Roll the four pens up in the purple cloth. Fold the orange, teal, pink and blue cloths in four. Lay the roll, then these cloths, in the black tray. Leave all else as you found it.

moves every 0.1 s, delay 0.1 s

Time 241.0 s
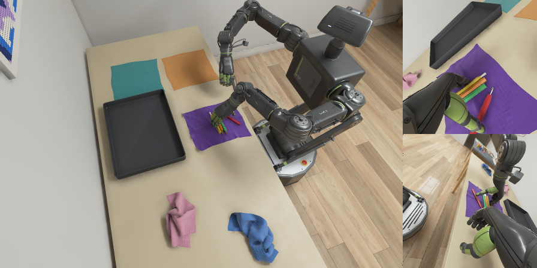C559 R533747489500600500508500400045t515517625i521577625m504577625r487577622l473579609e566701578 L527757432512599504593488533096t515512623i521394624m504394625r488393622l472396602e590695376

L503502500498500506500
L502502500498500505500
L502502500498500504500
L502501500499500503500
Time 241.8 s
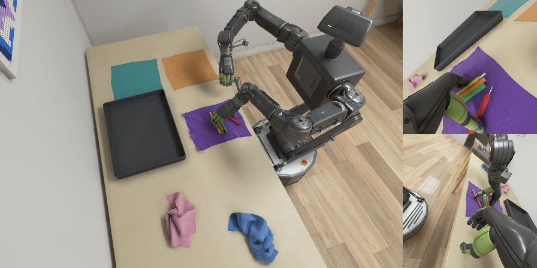C559 R533747489500600500508500400045t515517625i521577625m504577625r487577622l473579609e566701578 L527759432501600500594499534096t515512623i521394624m504394625r488393622l472396602e590695375

L498500498t500492502i500502500m500501500
L498499498t500496501i500504501m500504500
L498499498t500496501m500501500r500503500l500502501
L498499498t500496501i500504501m500502500r500504500l500503502
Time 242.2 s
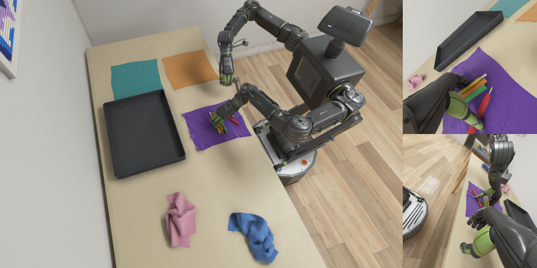C559 R533747489500600500508500400045t515517625i521577625m504577625r487577622l473579609e566701578 L526759431500600500594500534094t515506624i521398625m504397625r488398622l472399604e590696375

L498499499t500496501i500503501
L498499499r499503500l500502501
L498499498
L498499498t500501499i500502499m500505500r500503500l500502501
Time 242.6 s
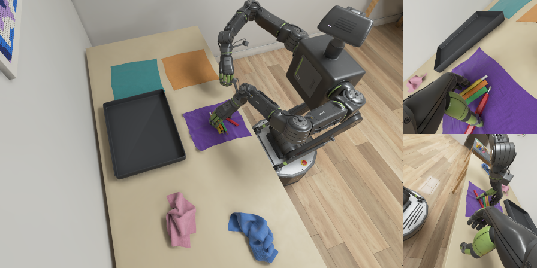C559 R533747489500600500508500400045t515517625i521577625m504577625r487577622l473579609e566701578 L524759431500600500594500534087t515502626i521402626m504399625r488403622l472402606e590696376

L498499498t500500499r500504500l500504502
L498499499t500494499i500507499m500510500r500504500
L498499499t500499500i500499500m500501500l500502501
L497499498t500496500i500501500m500501500r500503500l500502501
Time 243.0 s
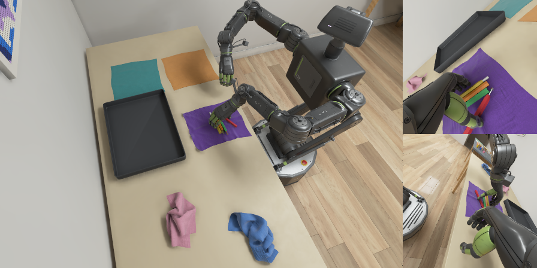C559 R533747489500600500508500400045t515517625i521577625m504577625r487577622l473579609e566701578 L523759431500600500594500534078t515499625i521407626m504406625r487407622l472406608e590696376

L497499498t500497500i500504500m500505500r500504500l500504501e500497501
L498499498t500497500i500503500m500505500r500504500
Lt500498500i500504500m500505500r500503500
Lt500498500i500504500m500503500
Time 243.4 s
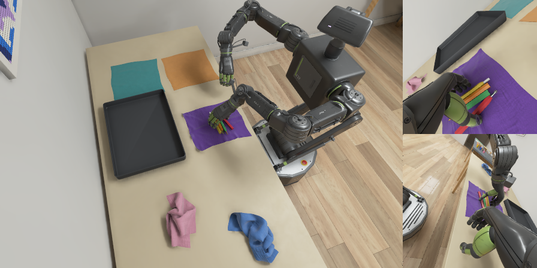C559 R533747489500600500508500400045t515517625i521577625m504577625r487577622l473579609e566701578 L522759430500600500594500534072t515497625i521409626m504410625r487411622l472410609e590696376

Li500503500
Lt500498500i500502500
hold
Lt500496500i500502500m500502500
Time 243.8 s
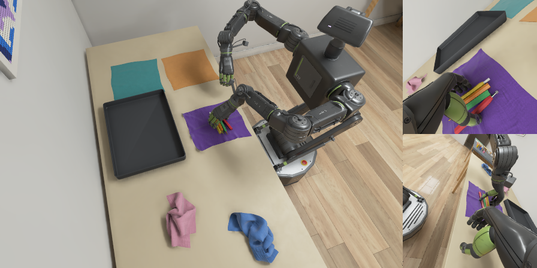C559 R533747489500600500508500400045t515517625i521577625m504577625r487577622l473579609e566701578 L522759430500600500594500534068t515495625i521412626m504412625r487412622l472410609e590696376

hold
Lt501496500i500502500
Lt500501500i500499500m500499500l501501501
hold
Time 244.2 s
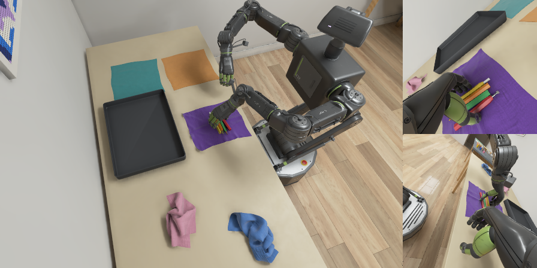C559 R533747489500600500508500400045t515517625i521577625m504577625r487577622l473579609e566701578 L522759430500600500594500534063t515492625i521414626m504414625r487412622l472410609e590696376

Ll501500500
Lm500501500r500501500l500501500
Lt500499500r500502500
Lt500497500i500501500
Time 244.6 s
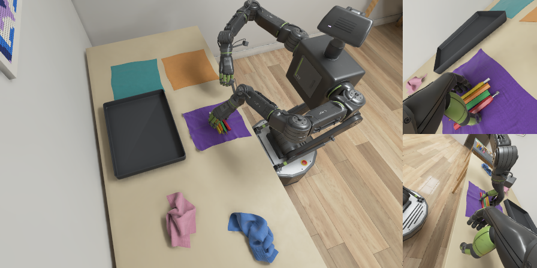C559 R533747489500600500508500400045t515517625i521577625m504577625r487577622l473579609e566701578 L522759430500600500594500534065t515493625i521413626m504413625r487412622l473411609e590696376

Lt500499500i501500500
Lt500497500i500502500m500501500
Lt500499500i500501500
Lt500497500m500501500r500501500l500501500
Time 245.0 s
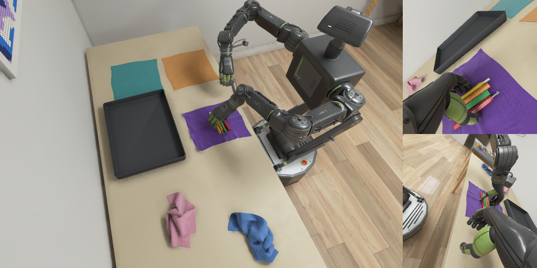C559 R533747489500600500508500400045t515517625i521577625m504577625r487577622l473579609e566701578 L522759430500600500594500534063t515492625i521413626m504414625r487414622l473412609e590696376

Lt500499500
L500499500t500497500i500502500m500502500r500502500l500502500
hold
hold
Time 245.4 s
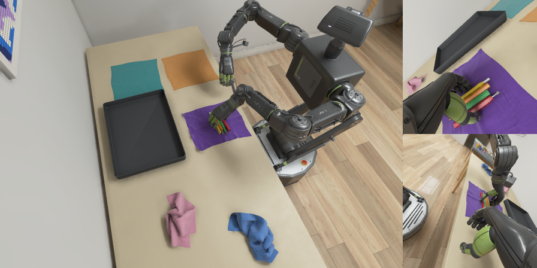C559 R533747489500600500508500400045t515517625i521577625m504577625r487577622l473579609e566701578 L521759430500600500594500534059t515489625i521415626m504416625r488415622l473414609e590696376

Lt500497500i500502500m500502500
Lt500502500i500501500m500500499
Lm500499500
Lm500499500
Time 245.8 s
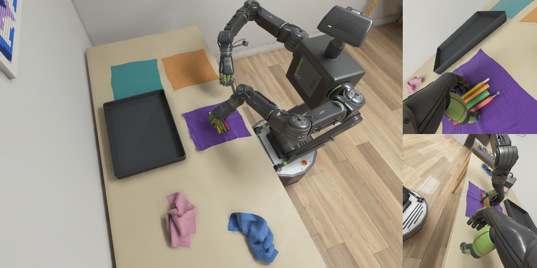C559 R533747489500600500508500400045t515517625i521577625m504577625r487577622l473579609e566701578 L521759430500600500594500534056t515488625i521416626m504417625r488416622l473414609e590696376

hold
hold
Lt500507500i500493500m500494500r500493500l500496500
L502498499
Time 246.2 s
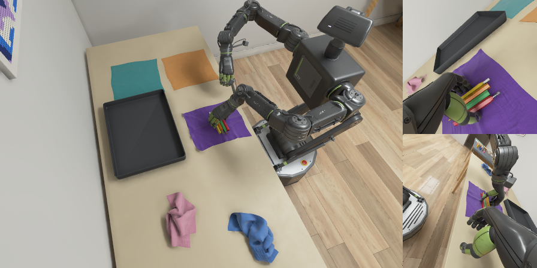C559 R533747489500600500508500400045t515517625i521577625m504577625r487577622l473579609e566701578 L521759430500600500594500534059t515490625i521416626m504416625r488416622l473414609e590696376

hold
Lm500498500l500497499
L501497500t500502500i500499500m500498500r500499500l500497499
L501493500
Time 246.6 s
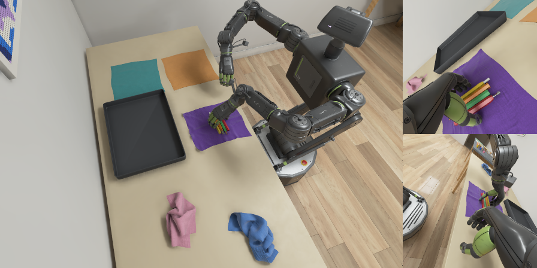C559 R533747489500600500508500400045t515517625i521577625m504577625r487577622l473579609e566701578 L522759430500600500594500534072t515497625i521410626m504410625r487409622l473409609e590696376

L501488499m500499500
L503484498500502500500t501497500i500501500m500501500
L506482498500505500500t500497500i500502500m500502500r500502500l500502501
L511482496500510500500t500498500i500501500m500501500
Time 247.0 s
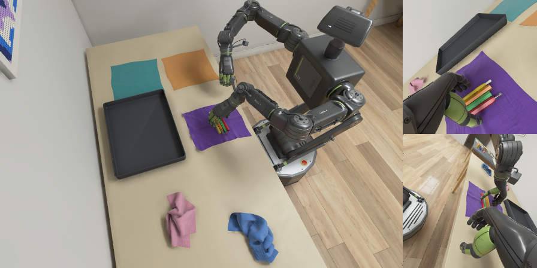C559 R533747489500600500508500400045t515517625i521577625m504577625r487577622l473579609e566701578 L522754430500600500595500532072t515497625i521410626m504409625r487409622l472407608e591693375

L515484494500515501500t500498500i500502500m500502500r500504500l500503501
L517487492500517501500t500500499i500499500m500501500
L517489493500517500500t500497500i500501500r500503500l500503500e518494480
L516491494500517500500t500501500i500499500
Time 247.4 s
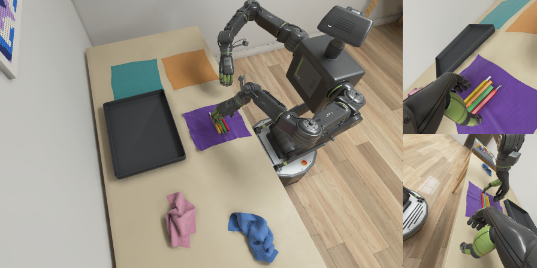C559 R533747489500600500508500400045t515517625i521577625m504577625r487577622l473579609e566701578 L527749428499600500599501513069t515495625i521411626m504411625r487412622l473410609e597691368

L516494494500517500500t500496500i500502500m500502500r500503500l500502500
L516497493500517500500i500503500m500505500
L516498492500517500500m500505500r500503500l500502500
L515499492500517500500t500497500i500504500m500504500
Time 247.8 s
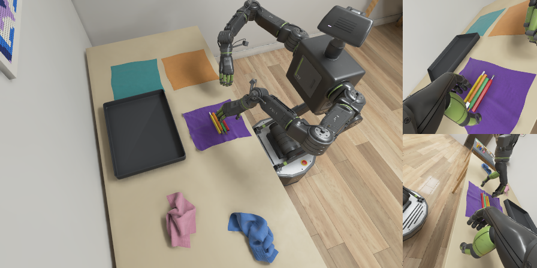C559 R533747489500600500508500400045t515517625i521577625m504577625r487577622l473579609e566701578 L535746425499600500599501484063t515492624i521413626m504414625r488415622l473413609e606691358

L515500493500518500500t500497500i500504500m500503500r500502500l500502500
L515500493500518500500i500504500
L515499493500517500500t500498500i501500500m500501500r500502500l500502500
L515499493500517500500t500496500i500501500m500502500e515502490
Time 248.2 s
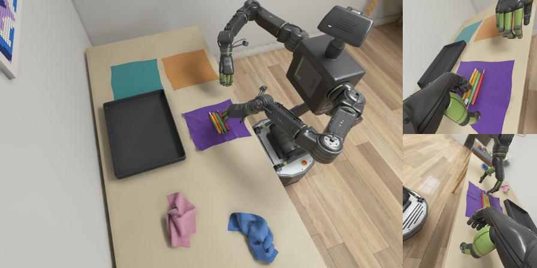C559 R533747489500600500508500400045t515517625i521577625m504577625r487577622l473579609e566701578 L540746422500600500592500462057t515489624i521417626m504418625r488417622l473415609e611693353

L515500493500517500500t500498500m500501500r500502500l500502500
L514500494500517500500t500496500i500503500m500502500
L513499494500517500500t500499500i500501500m500501500r500502500l500501500
L512500495500517500500t500496500i500502500m500502500l500501500
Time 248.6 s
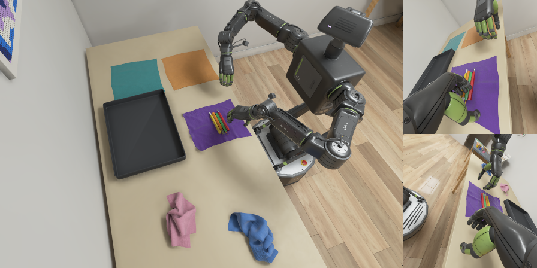C559 R533747489500600500508500400045t515517625i521577625m504577625r487577622l473579609e566701578 L547746419500600500577500437051t515485624i521418626m504419625r488419622l473417609e619696348

L512500496500517500500t500501500i500500499m500501500r500502500l500502500
L511501497499517500500t500496500i500503500m500501500
L510502498500517501500t500501500i500501500
L509507499500517500500t500496500i500502500m500501500e500509499
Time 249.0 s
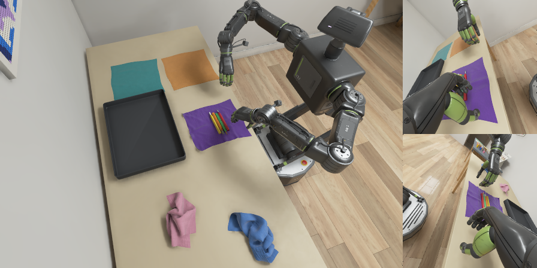C559 R533747489500600500508500400045t515517625i521577625m504577625r487577622l473579609e566701578 L551747418500600500561500421049t515484624i521420625m504420625r488421622l473419609e620698347

L508511499500517500500t500500499r500501500l500501500e497508501
L506511500500514500500t500496500i500502500m500501500
L504508499500509501500t500502500m500502500
L503503500501505501500m500501500
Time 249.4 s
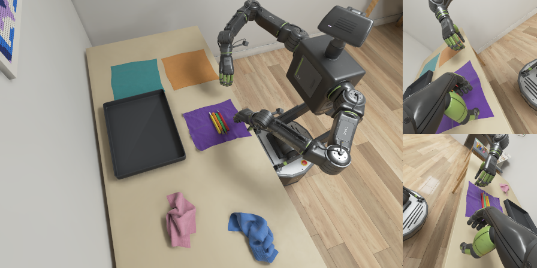C559 R533747489500600500508500400045t515517625i521577625m504577625r487577622l473579609e566701578 L554751417500600501539501408044t515481624i521422625m504421625r488422622l473420609e620703347

hold
L501499500500500500500
hold
R501499499
R502499493500499500500
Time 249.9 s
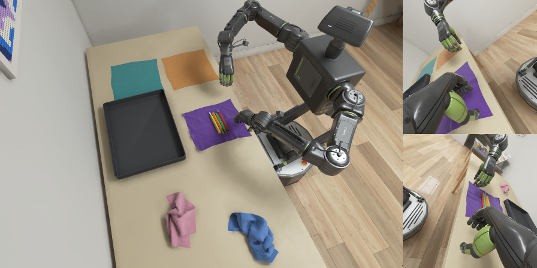C559 R533747489500600500508500400045t515517625i521577625m504577625r487577622l473579609e566701578 L554752417499600501537501407046t515484624i521423625m504422625r488422622l473420609e620703347

R504499486500497500500 L501500500
R506500478500495500500 L502500500
R507501472499493500500 L502501500
R507502470499493500500 L502501500
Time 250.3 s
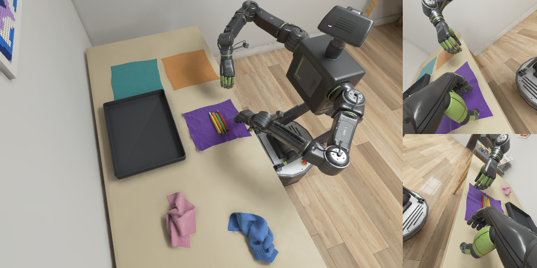C559 R535748481501600500514500401045t515517625i521577625m504577625r487577622l473579609e560700572 L555752417499600501537501407046t515484624i521423625m504422625r488422622l473420609e620703347

R507502470500493500500 L503502500
R507503471500494500500 L503502500
R507505473499494500500e486498478 L503503500
R506506478499495501500 L502503501
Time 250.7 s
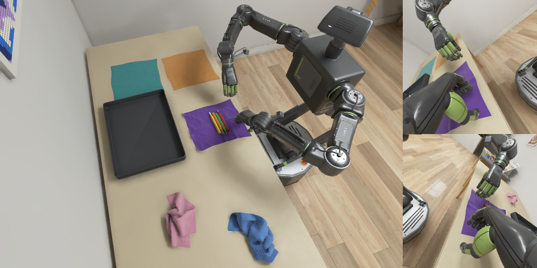C559 R537749470501600500523500403045t515517625i521577625m504577625r487577622l473579609e554700564 L555753417499600501537501407046t515484624i521423625m504422625r488422622l473420609e620704346

R504507482499497501500 L502503501
R504510485499497500500 L502504501
R504511488 L502504501
R503509492500498500500 L502504500
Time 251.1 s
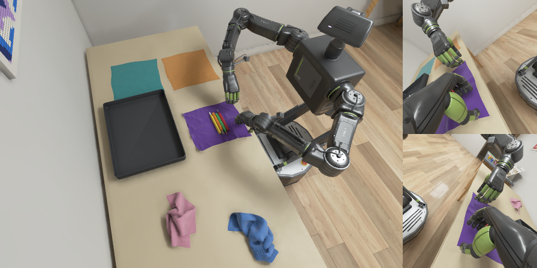C559 R539753461500600499529499404045t515517625i521577625m504577625r487577622l473579609e550701557 L556755418499600501537502407046t515484624i521423625m504422625r488422622l473420609e621705346

R502507495 L502503500
hold
hold
hold
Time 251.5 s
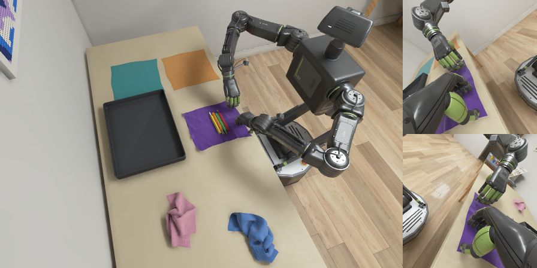C559 R539756459501600499530499405045t515517625i521577625m504577625r487577622l473579609e549702554 L556757418499600501537502407046t515484624i521423625m504422625r488422622l473420609e621706346

R501499500
R500499500
R499501500 L500500500
R498502500500501500500 L500502500
R497504500 L501504500
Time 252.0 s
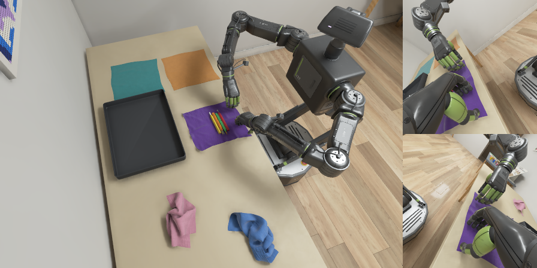C559 R539757458500600499530499405045t515517625i521577625m504577625r487577622l473579609e549703554 L556757418499600501537502407046t515484624i521423625m504422625r488422622l473420609e621706346

R496505501500501500500 L501505500
R497505501 L501505500
R499504500 L501504500
R501503500 L501503500
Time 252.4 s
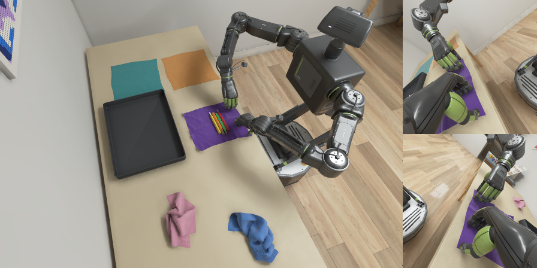C559 R537759459501600499529499404045t515517625i521577625m504577625r487577622l473579609e549704554 L556760417499600501537502407046t515484624i521423625m504422625r488422622l473420609e621707346

R501503500 L501503500
R501502501 L501503500
R501503501
hold
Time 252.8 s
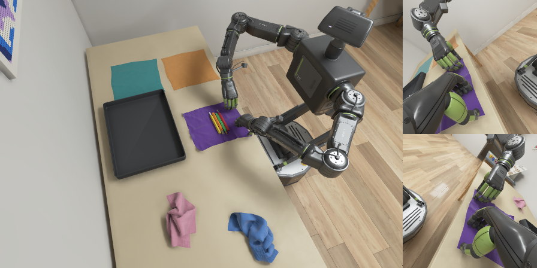C559 R537760459500600499529499404045t514517624i521577625m504577625r487577622l473579609e549704553 L556761417499600501537502407046t515483624i521423625m504422625r488422622l473420609e621708346

Rt501499500
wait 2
Rt501501500i500499500m500499500r500499500 Lt500500501i500501500m500501500r500502500l500502500
R502503500t501504500i500498500r500494500l500494500 L500502501t500496500i500502500r500506500l500506500
R502503499t501510499i500495499m500498500 Lt501489498i500506499m500503499
Rt501517497i500491498m501496499 L500503502t501481497i500510499m500505499r500505500l500504500
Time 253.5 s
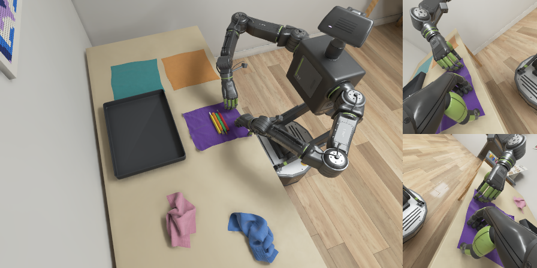C559 R537760458500600500529500404044t515517624i521576625m504576625r487574622l473576609e548704553 L556760418499600501537501407044t515483624i521424625m504423625r488426622l473424609e620707346

R501503499t502521496i500490498m501495499r500498500l500497500 Lt501480496i500510498m500506499l500503500
R502503499t501516496i500491499m500494499r500497500l500497500 L500502502t501485497i500508499m500506499r500503500l500503500
R502502499t501510498i500493500m500495500r500496500l500496500 L501501502t501491498i500508499m500506500r500505500l500505500
Rt500505499i500493499m500495500r500495500l500495500 L501501502m500505499r500506500l500505500
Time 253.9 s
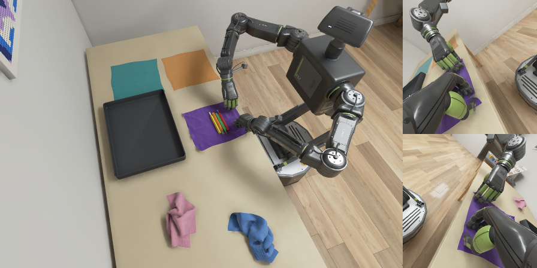C559 R538760457500600499529499404015t517538620i521567624m504570624r487570622l473572609e548705553 L555761418499600502537502407015t516462620i521433624m504430624r488430622l473428609e620708347

R501502500t499499501i500496499r500495500l500495500 Lt500499500i500506499m500504500r500505500l500505500
R501502500t498485504i500502501m500500501r500501500l500501500 L500501501t499501501m500503500r500505500l500505500
R501502499t498487504i500505501m500499501r500501500l500501500 L500501501
R501502499t500495502i500502501m500502501r500499500l500499500 L501501501i500504500m500502500l500503500
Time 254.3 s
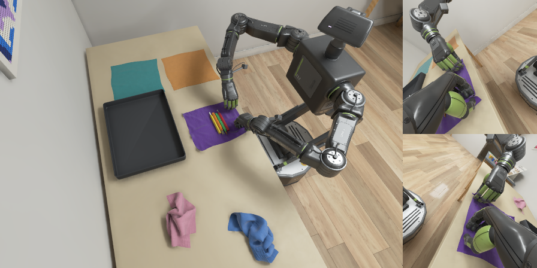C559 R538760457501600499529499404017t515534622i521565624m504567624r487566622l473568610e548705552 L555761419499600502537502407009t516460621i521437624m504435624r488437622l472435609e619708347

R502502499t501506499i500498500m500499500 L501501501t500498500i500504500m500502500r500502500l500502500
R502503499t501514496i500493498m500498499r500497500l500497500 L500501502t501495499i500505499m500503500r500502500l500502500e499496500
R502503499500500500500t501515495i500492498m500497499 Lt501493498i500506499m500503500r500502500l500502500
R501502499m500497500r500498500l500498500 L500501502t501493498i500506499m500504500r500503500l500502500
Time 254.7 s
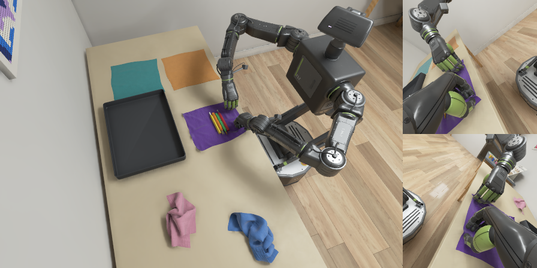C559 R538761456501600498529498404005t516544620i521563623m504564623r487564622l473566610e548705551 L555761420499600502537502407002t517456620i521441624m504439624r488439622l472438609e619707347

R501502500t500505499i500495499m500498500 Lt500494498i499506499l500503500
R501501500i500495499m500498500r500498500l500498500 L501501501t500494498i499506498m500503499r500503500
R502501500t500502500r500498500l500498500 L501501502t500493497i499507498m500503499l500503500
R502501499t500503499i500495499m500498500r500497500l500497500 L500501502i500507498r500502500
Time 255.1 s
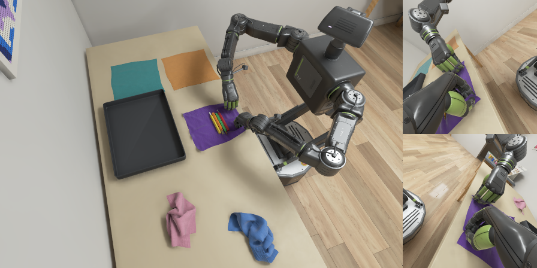C559 R538761455501600498529498404000t516548619i521560623m504561623r487562622l473564610e547705551 L555761421499600502537502407000t516456620i520442624m504441624r488442622l472440609e618707348

Rm500498500 L500501502t501492497
R501501499t501504498i500495499 L500501502i500507498
R502501499m500499500r500499500l500499500 Lm500503500r500501500l500501500
R502501499t501504499r500499500l500499500 L500502502i500508498
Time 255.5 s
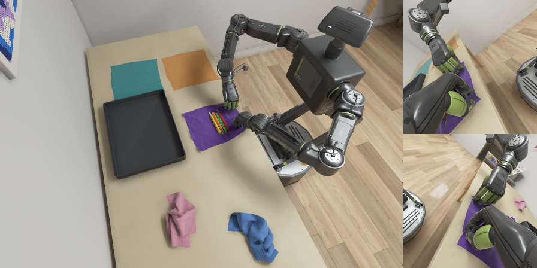C559 R538761454501600499529499404000t516548619i521557623m504559623r487560622l473562609e547705550 L554761421499600502537502407000t517456621i521442624m504442624r488444622l472442609e618707348

Rm500499500 Lt500491497m500503499
R501501500r500499500l500499500 L501502502m500503499r500501499l500501500
R501501500t501505498i499496499r500498500l500498500 Lt500489496i499508497r500502500
Rm500498500 Lm500503499l500501500
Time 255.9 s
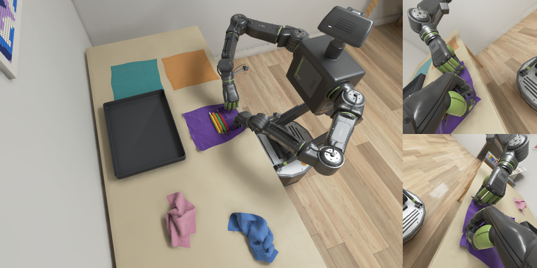C559 R539761454501600499529499404000t516548619i521557623m504559623r487559622l473561609e547705550 L554761422499600502537502407000t517457621i521443625m504443624r488445622l472443609e617707348

Li499509497r500501500l500501500
L501502500
Rt501506498i500495499
hold
Lt501489496m501503499
Rm500498500r500499500l500499500 Lr500501500
Rt502507497i499494498 Ll500501500
Li500510497
Rm500498499r500499500l500499500 L501502500
R500502502 L501501500t501488495m500504498
